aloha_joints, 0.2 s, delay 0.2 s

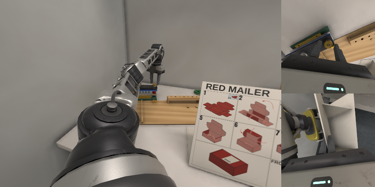R joints 130 50 -117 126 -31 74 -25, 242 -111 174, -46 35 -81, 87 0 -49, 3. L joints 79 74 -45 39 -120 108 -7, 346 697 126, 0 0 -100, 56 -83 0, 40. Torso joints 325. Base. Head 74 29. Camera 66 87 405, 25 84 -48, 96 -28 0
[1.371, 1.290, -0.779, 0.689, -2.087, 1.892, -0.115, 0.37, 2.267, 0.878, -2.034, 2.193, -0.542, 1.296, -0.436, 0.02, 0.325, 0.000, 0.000, 0.000, 1.284, 0.503]

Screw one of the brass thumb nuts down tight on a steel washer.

[1.358, 1.298, -0.732, 0.734, -2.104, 1.930, 0.595, 0.37, 2.266, 0.877, -2.034, 2.189, -0.536, 1.302, -0.437, 0.00, 0.325, 0.000, 0.000, 0.000, 1.283, 0.503]
